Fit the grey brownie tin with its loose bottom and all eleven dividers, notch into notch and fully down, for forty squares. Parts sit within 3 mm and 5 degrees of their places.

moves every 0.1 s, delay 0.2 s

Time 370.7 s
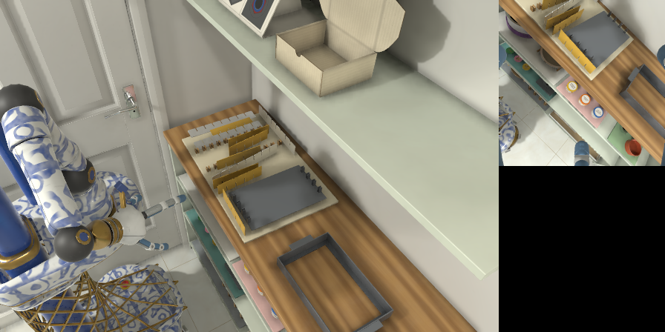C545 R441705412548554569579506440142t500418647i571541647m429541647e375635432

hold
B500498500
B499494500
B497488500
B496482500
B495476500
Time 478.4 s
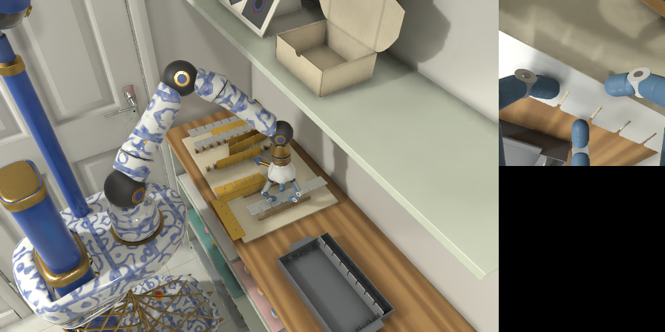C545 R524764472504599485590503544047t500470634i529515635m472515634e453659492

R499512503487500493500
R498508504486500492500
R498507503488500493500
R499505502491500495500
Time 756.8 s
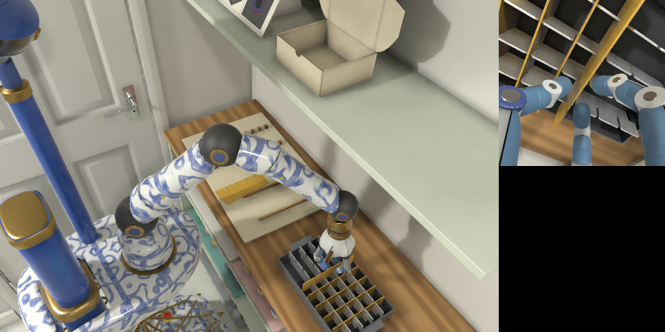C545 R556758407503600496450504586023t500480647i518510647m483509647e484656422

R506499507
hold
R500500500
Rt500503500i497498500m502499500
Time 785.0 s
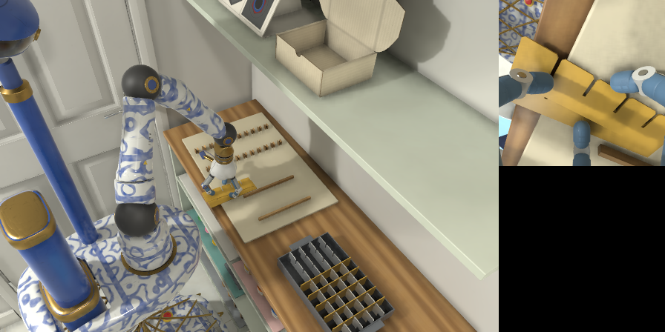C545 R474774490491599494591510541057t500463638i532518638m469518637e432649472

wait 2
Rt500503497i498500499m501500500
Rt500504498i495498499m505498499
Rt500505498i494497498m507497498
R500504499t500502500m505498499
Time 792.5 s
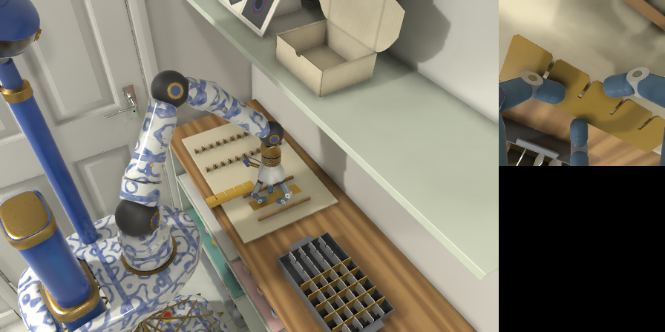C545 R517763470501598481588508546041t500475631i528513633m473512633e450654472

R501515500494500495500
R499512502489500494500
R498508503488500493500
R498507503489500494500
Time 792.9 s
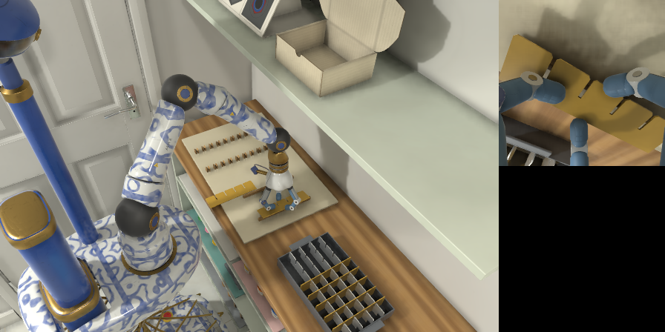C545 R522769467505597476588507547041t500475631i528513633m473512633e453659476

R499505502492500495500
R499504502494500497500
R499503501497500498500
hold
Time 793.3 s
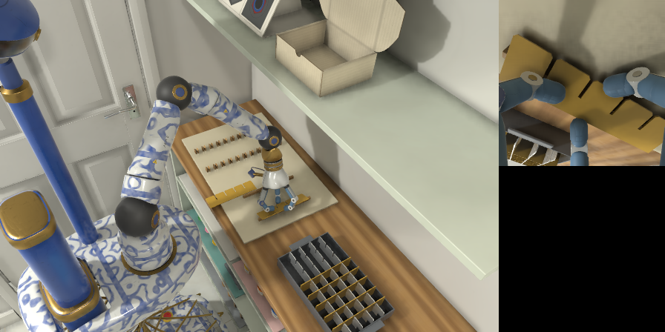C545 R522771468512592462589507546041t500475631i528513633m473512633e448667485

Rt500499501i494499498m506500498
Rt500496501i497501499m502502499
Rt500494501i499503499m499504499
Rt500494501
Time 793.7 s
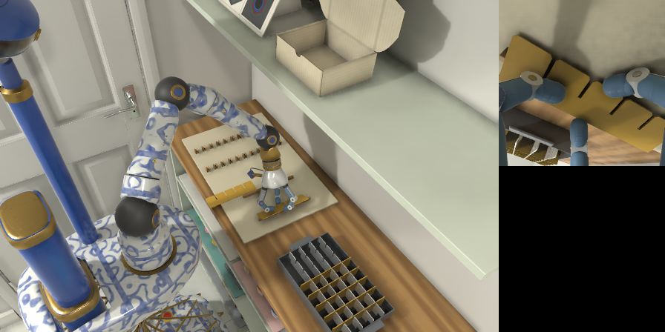C545 R521772468514590459589506545041t500475631i528513633m473512633e446668487

Rm500503500
Ri501503501m500503501
R500498501t500496504i504505505m497504505
R500497501t500497503m497503504
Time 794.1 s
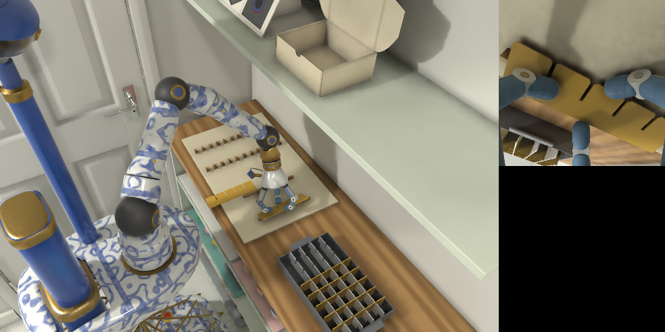C545 R521772468514590459589507546047t500469633i527515632m472516633e446668487

R500496502t500495506i507506508m495502506
R500496502t500498502i505504505m499499502
R499494503t500495505i509506508m497500504e495501502
R498491505t500500501i507504504m500499501
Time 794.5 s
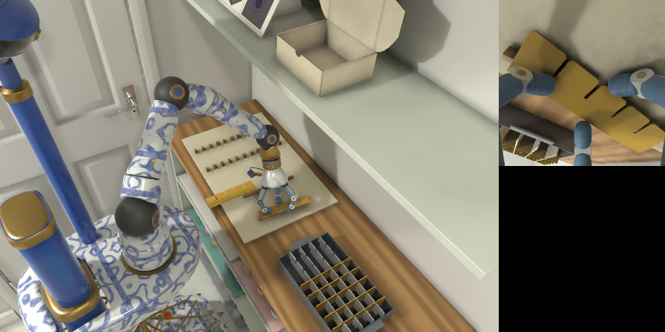C545 R521771468514590459589507546056t500465637i530518637m468520638e446668486

R498486507t500497504i509504506m497502504
R497482508i505501503
R497478509i499498500
R496475511t500498501i496497498
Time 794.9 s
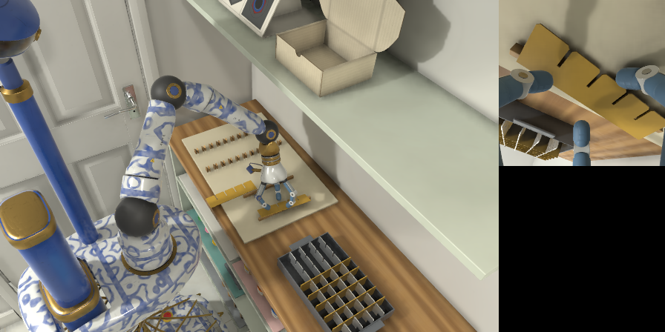C545 R521767470514590459589507546065t500462641i538523644m466519641e443667486

R496474512
R496476510
R497484507
hold
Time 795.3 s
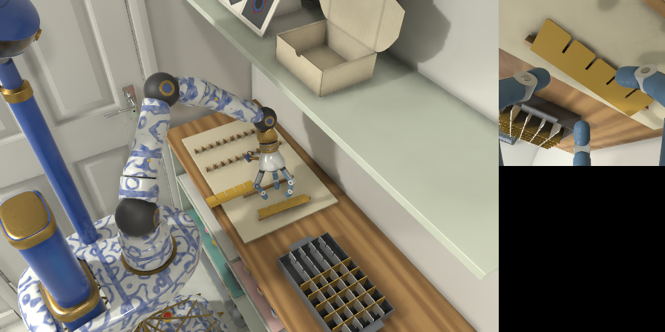C545 R519759474514590459589506545068t500459643i537522644m464521643e440663484

hold
hold
Rt500498501i501500501m499501501
Rt500488504i509505504m490505504
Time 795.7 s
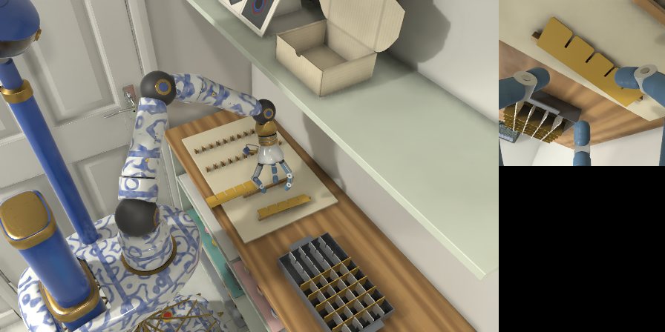C545 R518753476514590459589507545067t500459643i536521644m464521643e438661483

Rt500474505i522513505m478512505
Rt500465503i528516503m470517503
Rt500475500i525515499m475514500
Rt500487499m485509498
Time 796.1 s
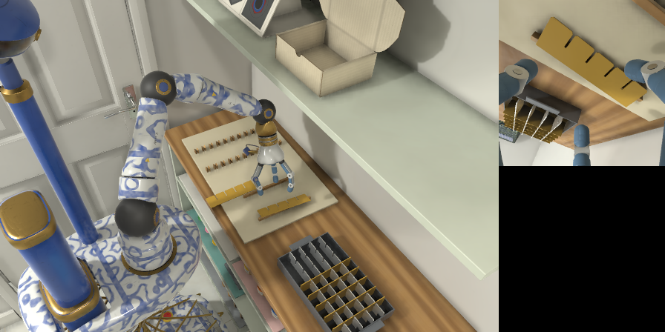C545 R518753476514590459589507545102t500440649i551529649m449529648e438661483

Rt500493498i507504498
hold
Rt500498499
R501500500499498501500t500511500i496497500m505497500
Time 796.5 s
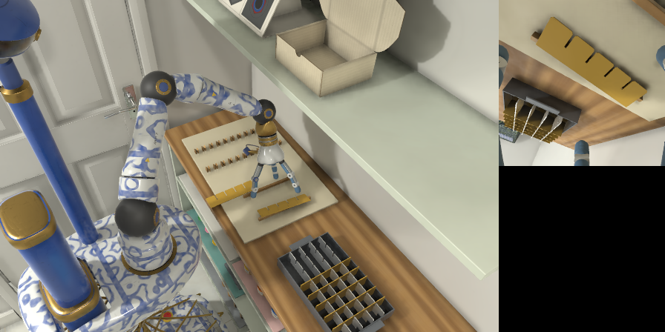C545 R518753476514590459589507545142t500419647i570541647m429541647e438661483

R501501500499496502500t500513500i491494500m510494500
R501502500499493503500t500511500i490494500
R502502500498490504500t500507499i491495499m508495499
R502503500497486506500t500506499i491495499m508495499
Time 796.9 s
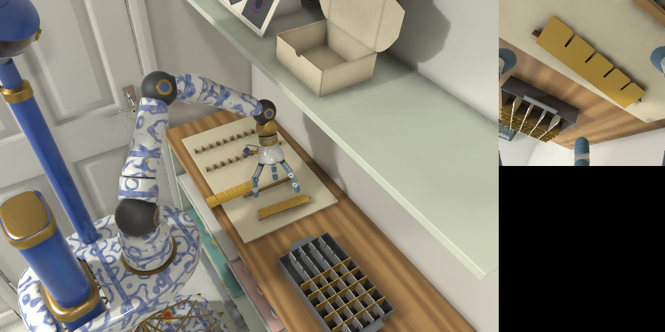C545 R519754476514590459587509549129t500429647i564537647m437537648e439661483

R502504500496483507500t500505500i490495500m509495500
R503505500496479508500t500505500i489494500m510495500
R503505500495477510500t500507500i489494500m510494500
R503505500494475511500t500507500i490494500m510494500e507500499
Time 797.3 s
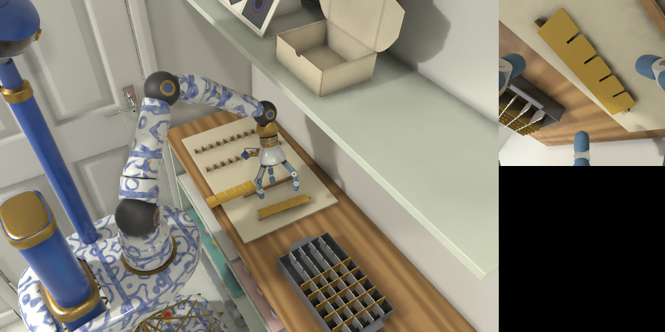C545 R520755476515589458574519565108t500436647i552530647m447531647e441661482

R503505500494475511500t500508500i490494500m510494500e506500499
R503505500494475511500t500508500i490494500m510494500e507500498
R503505500495475511500t500508500i490494500m510494500e508499496
R503505500495475511500t500508500i490494500m511494500
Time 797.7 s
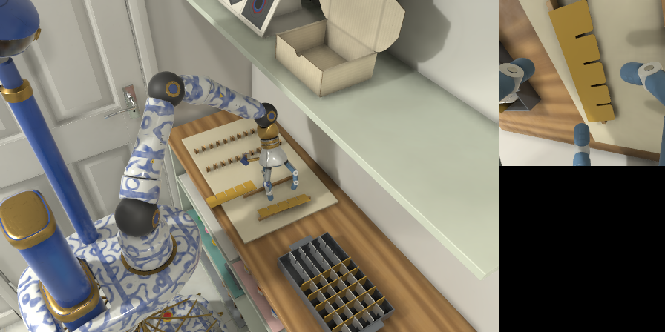C545 R521757476516588456542534584084t500445647i540523647m459524647e444661481

R503505500494475511500t500510500i490494500m511494500
R503505501494476511500t500512500i496497500m505497500
R503505501495478510500t500512500i496498500m505497500
R503505500495481509500t500512500
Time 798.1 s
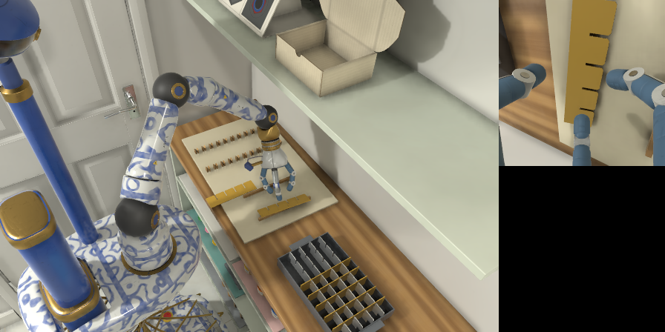C545 R522760476517588455504545589058t500456647i529516647m471517647e447660480

R502504499496485507500t500506498i489494496m512493496
R502503500497489506500t500501500i499499500m501500500
R501502500498492504500t500503499i497498499m503498499
R501501500499495502500t500513497i489493496m511493495
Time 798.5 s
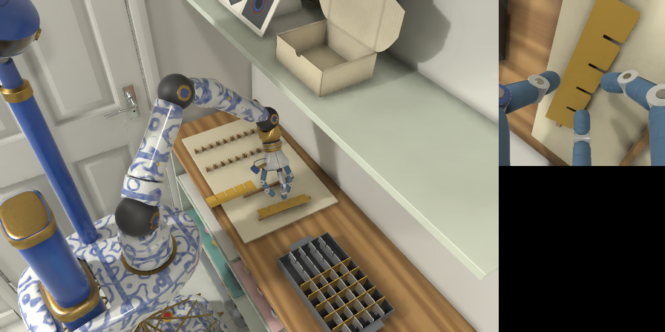C545 R523762476518587454476550583039t500468646i522513645m478513645e450661479

Rt500500501i503502501m497502501
Rt500498502
R500500500500500500500t500495502
hold
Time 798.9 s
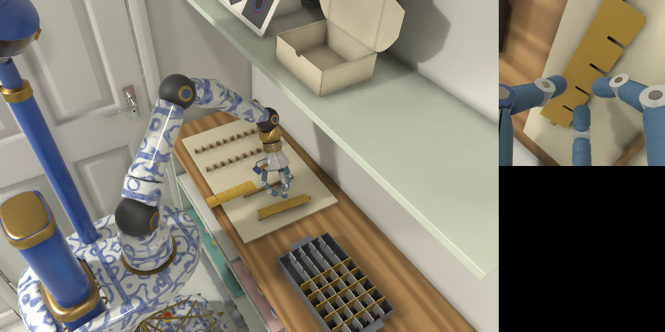C545 R524762476518587453469550581027t500475645i517510644m483510644e451661479

hold
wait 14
R494502498500498500500
R488504496500496500500
R481506494500494500500
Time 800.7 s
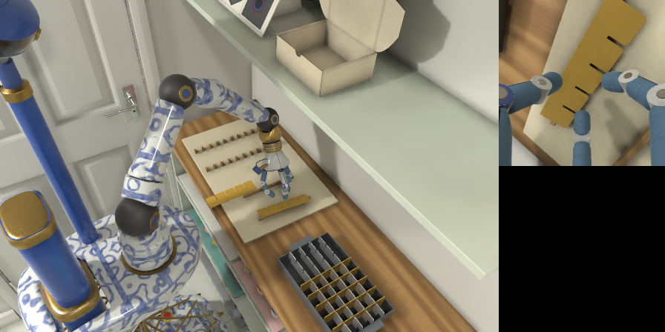C545 R524762477518587453469550581043t500471647i526515646m475515647e451661479

R477507493500494500500
R479507494500494500500
R484506495500495500500
R492509497
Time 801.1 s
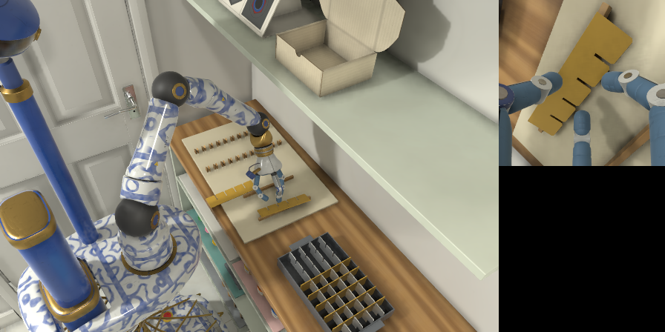C545 R517764474521587455463550578043t500471647i526515646m475515647e447657477

R497511498
R500511499
R501509499e501507506
R501505499
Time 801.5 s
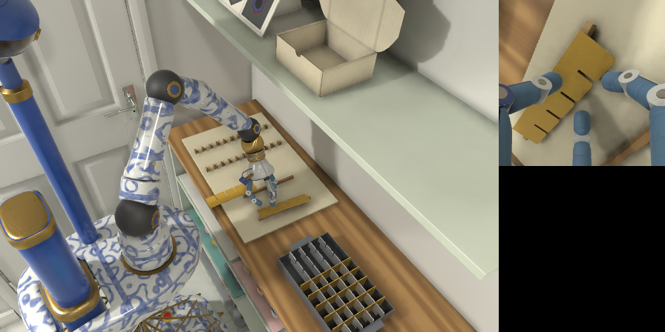C545 R513768473524587456460550577043t500471647i526515646m475515647e444657478

R501503498
R502503496
R503503494m499501500
R504503492
